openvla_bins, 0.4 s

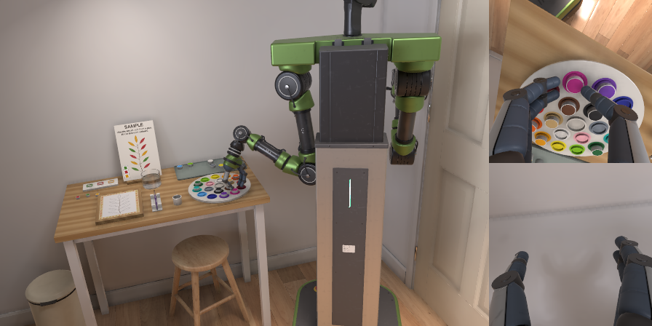R 744 -378 2213, 21 -29 93, -5 -96 -28, 126, tips 0 -75 146, 12 74 147, -12 74 147. L -40 99 2028, 11 90 43, -80 34 -50, 31, tips 0 25 145, 12 -24 146, -12 -24 147. Base. Camera 1746, -7 -91 -40

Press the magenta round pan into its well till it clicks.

128 128 128 128 128 128 255 128 128 128 128 128 128 128 128 128 136 132 136 130 128 126 66 128 129 128 128 128 128 128 128 128 128 128 128
